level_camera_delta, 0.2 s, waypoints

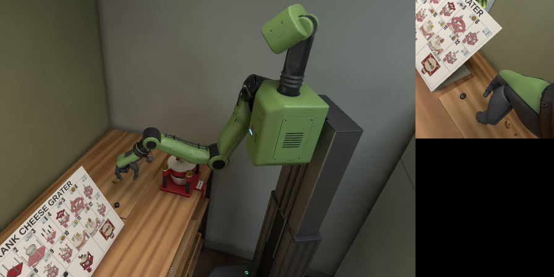R -260 848 932, 1 100 7, -100 2 -8, 24, tips 15 20 124, 16 74 126, 6 43 74, -10 40 66. Base. Camera 1849, 5 56 83, 100 -9 0

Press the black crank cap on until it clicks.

R460569469496500500499t501500500i501500500m500500500r500500500 B500500501
